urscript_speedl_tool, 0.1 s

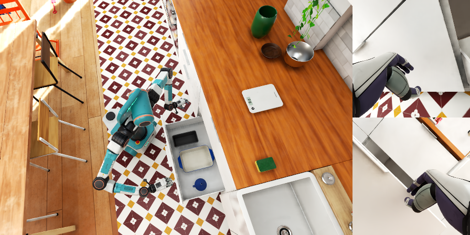R -140 1648 160, 57 79 20, 70 -61 38, 13, tips 15 34 122, 21 62 122, 4 62 122, -13 62 120, -28 65 108. L 6 1829 908, 44 89 10, -68 40 -62, 50, tips 15 -15 122, 21 -80 123, 4 -80 123, -12 -80 120, -28 -82 106. Camera 2014, -5 92 39, 100 5 0

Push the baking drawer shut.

speedl(in_tool([-0.017, -0.085, 0.090, 0.22, -0.04, 0.10]), a=5) # right
rq_move(218) # right
set_thumb([0.000, 0.000, 0.000]) # right
set_index([0.000, 0.000, 0.000]) # right
set_middle([0.000, 0.000, 0.000]) # right
set_ring([0.000, 0.000, 0.000]) # right
set_little([0.000, 0.000, 0.000]) # right
speedl(in_tool([-0.073, -0.036, 0.016, 0.17, 0.06, 0.28]), a=5) # left
rq_move(118) # left
set_thumb([0.000, 0.000, 0.000]) # left
set_index([0.000, 0.000, 0.000]) # left
set_middle([0.000, 0.000, 0.000]) # left
set_ring([0.000, 0.000, 0.000]) # left
set_little([0.000, 0.000, 0.000]) # left
